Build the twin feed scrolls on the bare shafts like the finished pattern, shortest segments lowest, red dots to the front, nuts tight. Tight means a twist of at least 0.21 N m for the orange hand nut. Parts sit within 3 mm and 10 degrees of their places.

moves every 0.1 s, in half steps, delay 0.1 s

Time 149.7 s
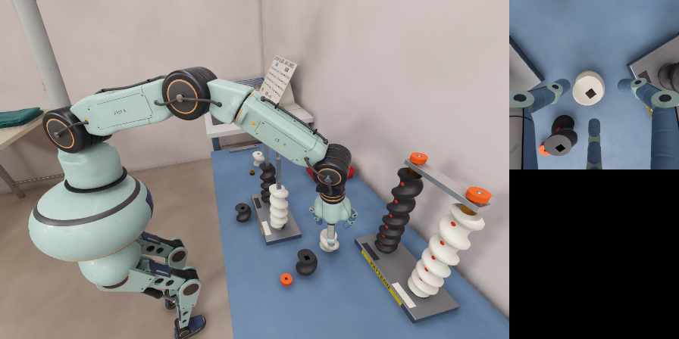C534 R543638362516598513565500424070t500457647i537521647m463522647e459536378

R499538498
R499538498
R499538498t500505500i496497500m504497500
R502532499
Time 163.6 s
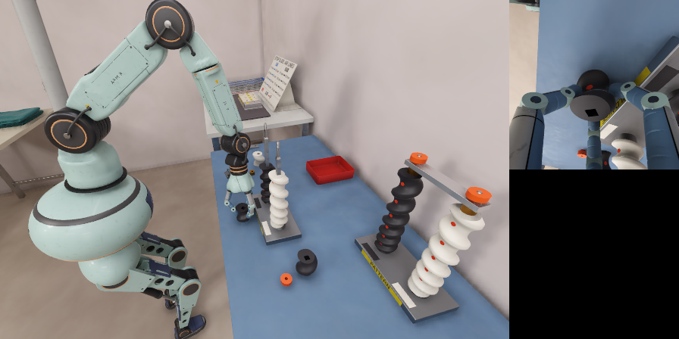C534 R477648398502598479600500509041t500475646i525515646m474515646e446504412

Ri489494496m513493495
R500498500t500508497
R500488500t500506498i492495497m510494496
R501474502503498501500t500505498i492496497
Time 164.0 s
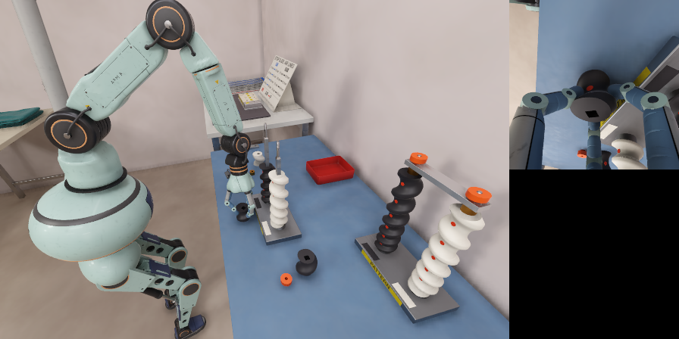C534 R477647398502598479600500509038t500476646i524514646m476514646e445503412

R501454506504494500500m509495497
R502434511505490501500t500506498i491496497
R503414517509484504500t500507498i489495496m511495496
R509402520514480504500t500508497i488494495m512494495
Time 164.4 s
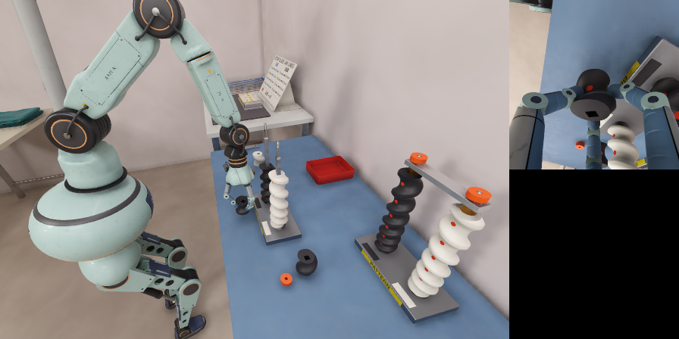C534 R477636400502598483599500514038t500476646i525514646m476513646e436493411

R513392518514474504500t500509497i487493495m513493495
R517388513512472505500
R518384508509470504500
R519384501507470505500
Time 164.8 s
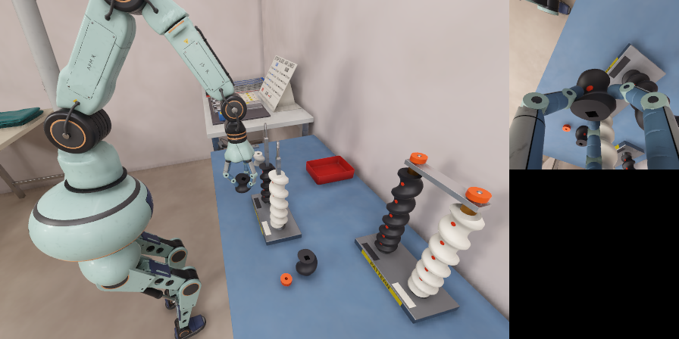C534 R481612404503600492594500533037t500477646i524514646m476513646e421480408

R523384496504472502500
R525388492503472501500
R526388489499472498500
R528386488495470496500
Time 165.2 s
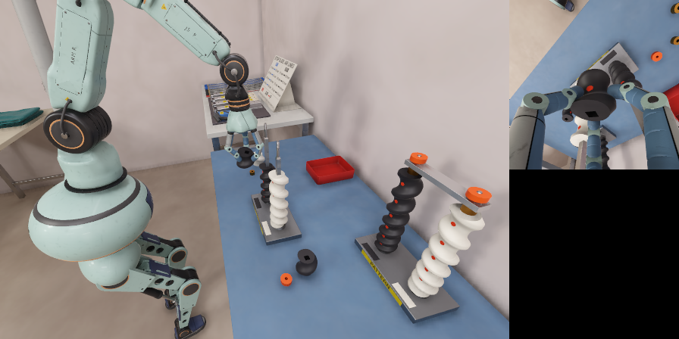C534 R485587403504600496585499553037t500477646i524514646m476513646e410473406

R531390489491470493500
R535396493490472492500
R538414506489474490500m514494495
R538438517487476486500
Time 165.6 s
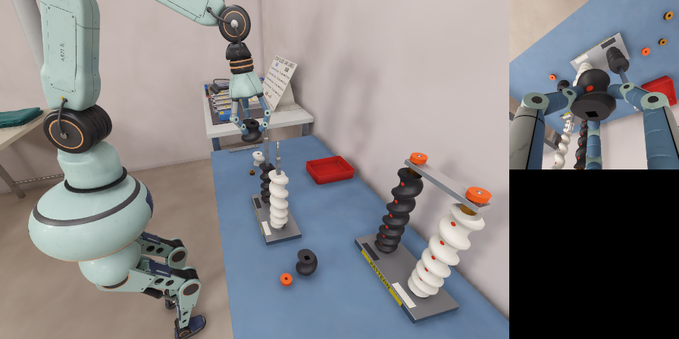C534 R493563401511599492571498571037t500477646i524514646m476513646e403470406

R533470525490480487500
R525490527492484491500
R512500516
R503500505499498498500
